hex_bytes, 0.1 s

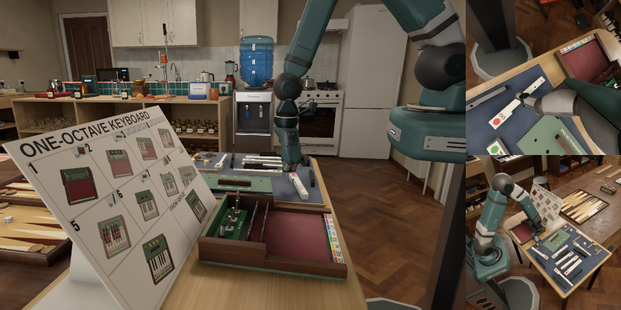R 152 266 774, -6 80 60, 8 60 -79, 0, tips 71 40 111, 20 47 121, 5 40 64. Base. Camera 341, 0 28 96, 100 1 0

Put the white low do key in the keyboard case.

84D7C18707FF86F890FFF80E8007FA800800800800800800800800800
